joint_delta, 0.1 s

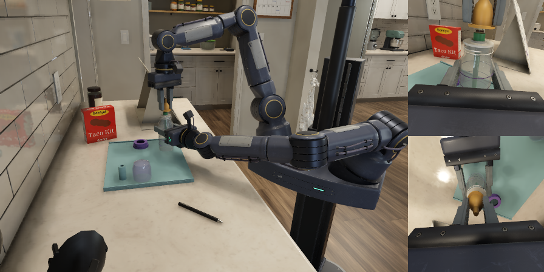R joints 42 4 13 89 -19 78 -105, 353 -471 179, 0 0 -100, 98 -21 0, 24. L joints -26 99 58 58 43 19 53, 351 -481 97, -18 -98 0, -98 18 0, 54. Torso joints 521. Base. Camera 1103 220 480, -76 -53 -38, -58 82 3

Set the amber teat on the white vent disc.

R500503499503499493502497 L500500500500500500500490 B500500500
